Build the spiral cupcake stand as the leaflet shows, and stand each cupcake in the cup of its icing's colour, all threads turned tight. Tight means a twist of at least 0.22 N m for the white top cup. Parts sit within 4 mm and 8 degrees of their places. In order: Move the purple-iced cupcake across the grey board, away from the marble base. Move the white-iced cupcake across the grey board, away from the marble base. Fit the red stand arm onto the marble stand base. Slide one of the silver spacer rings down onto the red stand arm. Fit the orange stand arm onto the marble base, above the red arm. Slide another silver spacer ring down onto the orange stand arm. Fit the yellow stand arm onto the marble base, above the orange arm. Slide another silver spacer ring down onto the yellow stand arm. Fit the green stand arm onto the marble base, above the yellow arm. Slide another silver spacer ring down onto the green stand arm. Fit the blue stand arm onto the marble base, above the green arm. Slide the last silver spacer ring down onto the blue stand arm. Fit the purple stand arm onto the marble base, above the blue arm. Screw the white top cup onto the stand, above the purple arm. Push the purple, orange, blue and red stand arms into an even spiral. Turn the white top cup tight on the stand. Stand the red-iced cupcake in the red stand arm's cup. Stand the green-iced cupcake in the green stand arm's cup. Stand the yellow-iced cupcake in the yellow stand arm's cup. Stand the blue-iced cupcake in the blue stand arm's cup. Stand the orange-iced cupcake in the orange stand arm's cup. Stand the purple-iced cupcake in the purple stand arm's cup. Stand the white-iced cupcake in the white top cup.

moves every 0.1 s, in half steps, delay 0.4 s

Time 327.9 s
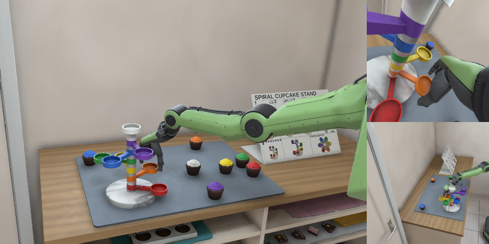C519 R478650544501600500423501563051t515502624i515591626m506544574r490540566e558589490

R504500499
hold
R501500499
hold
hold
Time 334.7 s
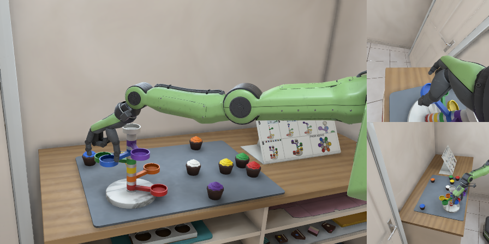C519 R447618499499600497405500531050t514503625i515592625m506544574r490540566e541567472

R514554543504506504500
R512542530504504504500
R511524511503500500500
R510506496500498497500
R506498494500498497500
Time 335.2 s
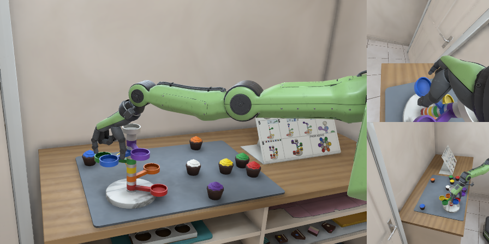C519 R450624508499600500406499535051t515502624i515592625m506544574r490540566e542568476

R504500496
hold
R501502499
hold
R500500497
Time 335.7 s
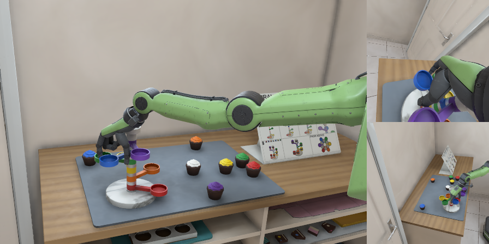C519 R452626509500600500406499534051t515502624i515592625m506544574r490540566e544574476

R500498497500500500500
hold
hold
R503500497
R504500493500498500500
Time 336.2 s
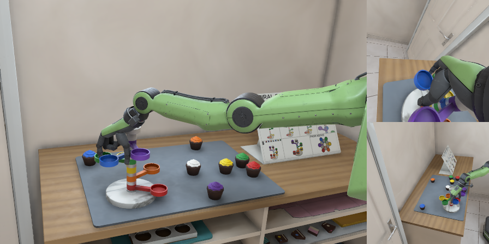C519 R452627509500600500406500534051t515502624i515592625m506544574r490540566e544575476

hold
hold
hold
hold
hold
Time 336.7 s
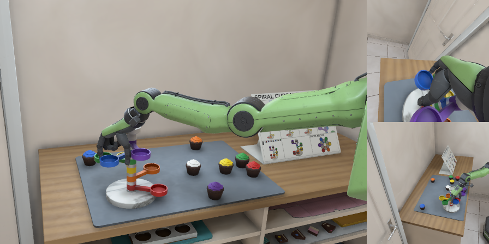C519 R453627508500600500406500533051t515502624i515592625m506544574r490540566e545578475

R494484494501500504500
R485464487501500510500
R478442480501500516500
R476426476501500521500
R483414474501502527500
R495410477501504530500
R514418486503506528500
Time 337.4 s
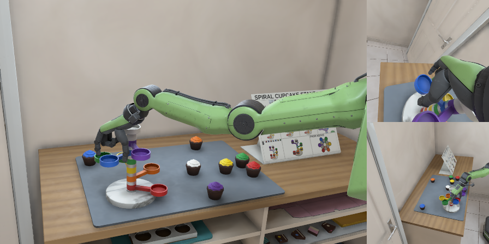C519 R450620506493600501406493533051t515502624i515592625m506544574r490540566e545580474

R534432495503506528500
R554454506503510525500
R572474516503512520500
R586500522506512514500
R593520526507512510500
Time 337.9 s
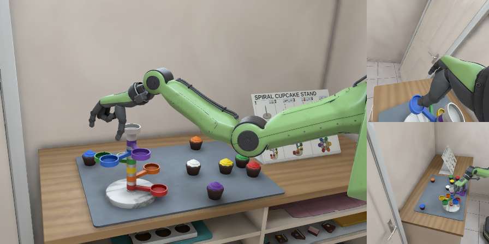C519 R450597501467594504412468537051t515502624i515592625m506544574r490540566e549592469

R593540526507510501500
R587556524507510496500
R578570522504508490500
R568578518503506486500
R556586515502504482500
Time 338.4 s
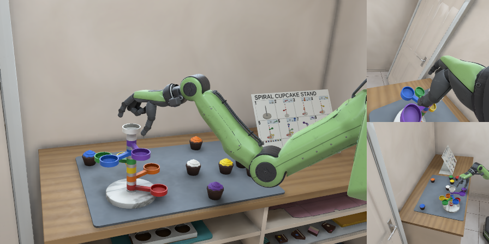C519 R472598507457589512421456543051t515502624i515592625m506544574r490540566e565611467

R545592512499502479500
R534598506495500477500
R525602503493500476500
R517604497490498476500
R507602490488498476500
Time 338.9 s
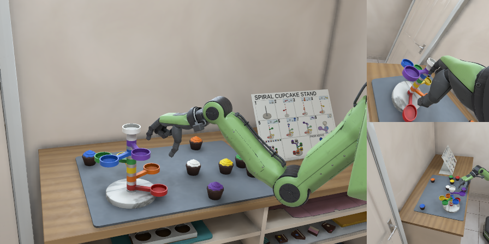C519 R490620512469594516418466546051t515502624i515592625m506544574r490540566e581623468

R502596482486496477500
R497586477488496479500
R497566480489496483500
R496542484492498489500
R497520497496500496500
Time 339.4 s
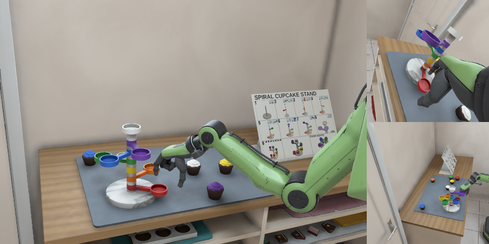C519 R495648510491599506412489547051t515502624i515592625m506544574r490540566e584625466

R501506507499504499500
R503500509
R501498504
hold
R501500501
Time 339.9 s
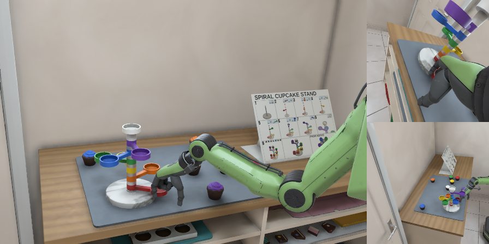C519 R495659507500600500412500547051t515502624i515592625m506544574r490540566e581624466

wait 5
R501500504500502500500
R503500506
R504498504500502500500
R503500503
Ri499500500
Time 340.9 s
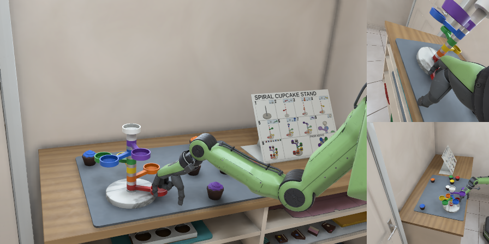C519 R495659508500600500412500548051t515502624i515592625m506544574r490540566e582624466

hold
Ri498500500
hold
hold
R501500504500502500500
R504500507
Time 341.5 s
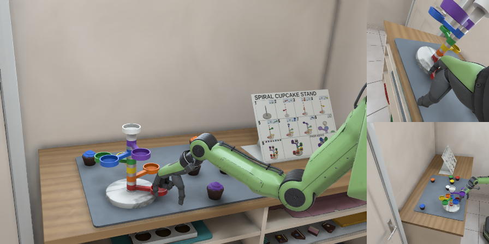C519 R496659508500600500412500548051t515502624i516592626m506544574r490540566e582624466

hold
hold
hold
Ri499501499
hold
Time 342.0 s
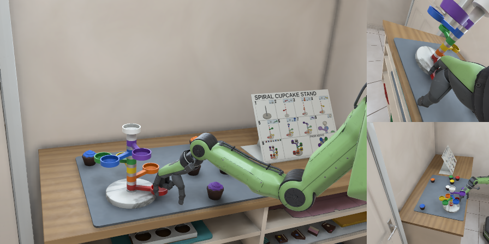C519 R496659509500600500413500549051t515502624i515592626m506544574r490540566e582624467

hold
Ri499500500
hold
R500500500
R496500490500496500500
R492496480501494501500
R496484490503496506500i501500500
R500466506506500509500
R503442517510502513500
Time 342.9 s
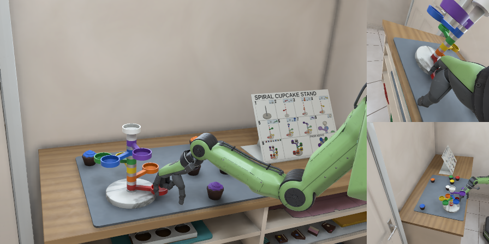C519 R496659508500600500412500548051t515502624i514592625m506544574r490540566e582624466

R504428521511504517500
R503450514507502513500
hold
R500500500500500500500
R500502500500500500500
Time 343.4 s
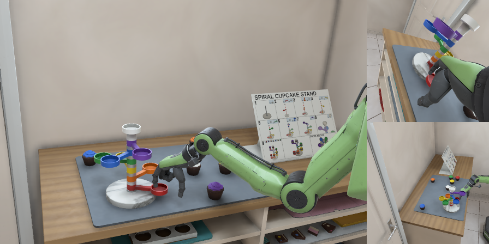C519 R495647510490599507413488547051t515502624i515592625m506544574r490540566e584625466

R500498503
R497482517500502500500
R491462534501506499500
R484444549501508501500
R478432558503510503500
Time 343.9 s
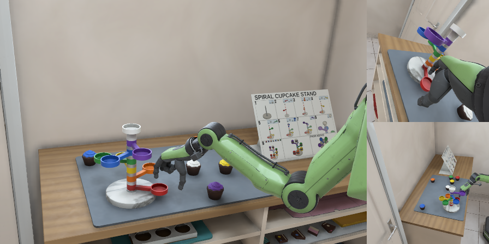C519 R495644511489599508413486548051t515502624i515592625m506544574r490540566e584625466

R474426559503510503500
R468422556503510506500
R463420551501508507500
R454422545500506506500
R446432533499504504500
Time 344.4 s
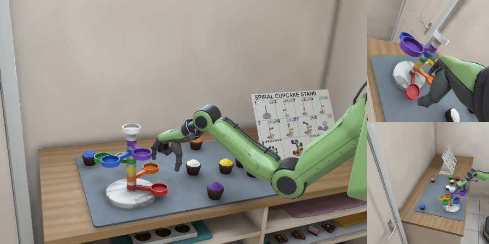C519 R490630524488599511417484554051t515502624i515592625m506544574r490540566e576617477

R440442522496500501500
R441458505493496496500
R444474491493492490500
R451488478493488487500
R458496471492488486500
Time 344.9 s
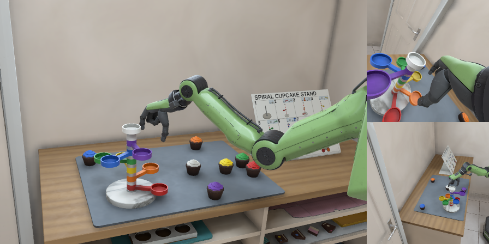C519 R477611534485598510420482558051t515502624i515592625m506544574r490540566e562599485

R468502467493488487500
R479502470494490489500
R490502482
R497500494499498499500
hold
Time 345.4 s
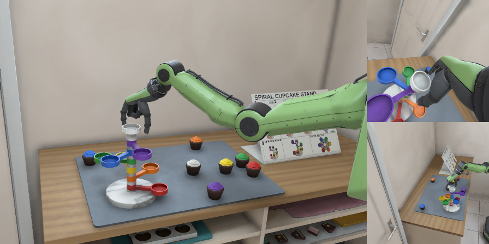C519 R465607528496600502414496551051t515502624i515592625m506544574r490540566e551581484

hold
R500500500500500500500t500505500i500494500
Rt500506500
Rt500506500i500494500
Rt500505500i500494500
Rt500505500i500494500
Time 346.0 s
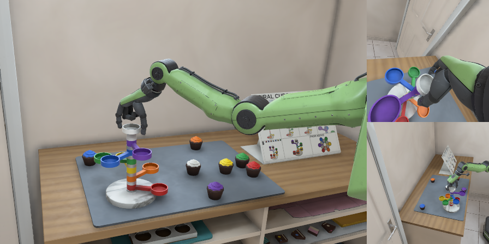C519 R464608526499600500413499548051t515502624i515592625m506544574r490540566e549579484

Rt500505500i500494500
Rt500504500i500495500
Rt500501500i500498500
Rt501506500i501493500m500500499r500500498
Rt501512499i501487499m500500497r500500497
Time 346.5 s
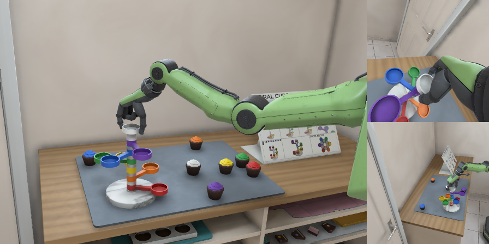C519 R464608526499600500413499548037t515511624i515581625m506544574r490540566e549579484

Rt500514499i501486499
Rt500516498i501485498m500500497r500500497
Ri501485498m500500497r500500497
Rm500500497
Rm500500497r500500497
hold
Ri502484498m500500497r500501497
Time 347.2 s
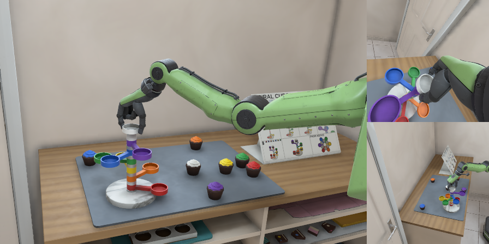C519 R464608526499600500413499548034t515512624i515579625m506544570r490540562e549579484

hold
hold
Rm500501498r500501498
hold
hold
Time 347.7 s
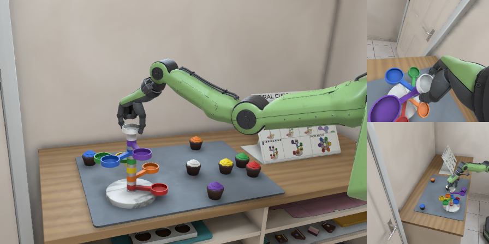C519 R464608526499600500413499548034t515512624i515579625m506544565r490541558e549579484

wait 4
Rt501508499i501492499m500500501r500500501
Rt500496500i500504500m500500502r500499502
Rt497495500i502505500m500500503r500499503
Rt490497500i509503500m500500503
Rt482502500i517498500m500500503r500500502
Rt479508499i520492500r500500502
Rt485510499i515491500
Rt496512500i505489499m500500501
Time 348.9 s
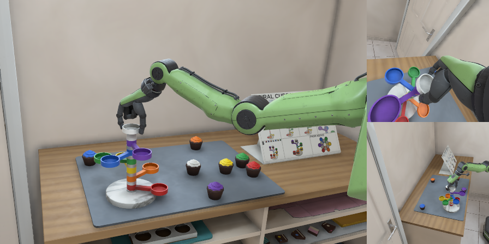C519 R464608526499600500413499548041t512508624i518584625m506545566r490541559e549579484

Rt506515502i496486499m500500501r500500501
Rt510517501i491484497
Rt513512502i491487498m500500501
Rt514512501r500500501
Rt515511500i490488497
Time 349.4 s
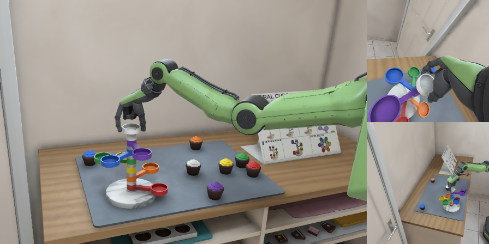C519 R464608526499600500413499548024t493519624i537572625m506545569r490541561e549579484

Rt516511499i489488497m500500501
Rt517512499i488488497
Rt518513498i488488497
Rt518515498i489487497
Rt517516497i491485497
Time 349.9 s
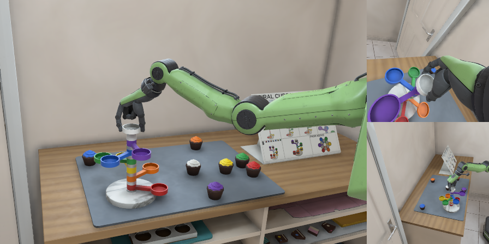C519 R464608526499600500412499548028t498517625i532574626m506545570r490541562e549579484

Rt514517497i494484497
Rt507515498i497486498
Rt505506500i498495500
Rt505497500i498504500
Rt505496500i498505500
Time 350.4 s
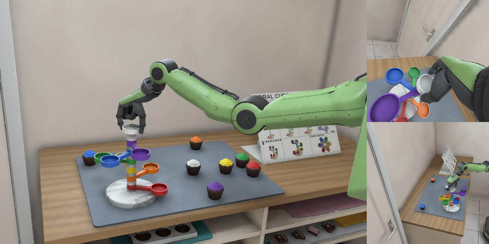C519 R464608526499600500412499548034t512512624i516579625m506545570r490541562e549579484

Ri499504500
Rt500498500i501502500
Rt498499500i502501500
Rt499500500i501500500
Rm500500501
